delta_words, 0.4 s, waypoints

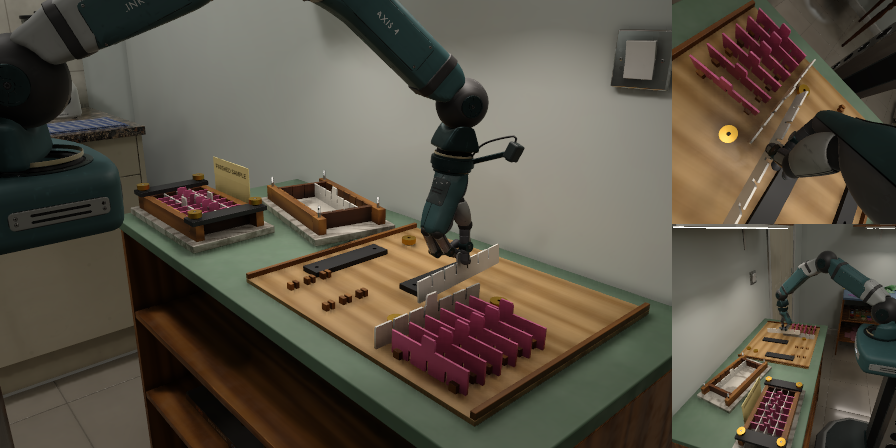R 196 354 873, 41 85 33, -71 52 -47, 0, tips 37 57 116, 20 45 119, 5 40 110. Base. Camera 1254, 0 33 94, 100 1 0

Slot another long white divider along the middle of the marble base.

R up 15 tipaway 0t494503499i500497498m500500500
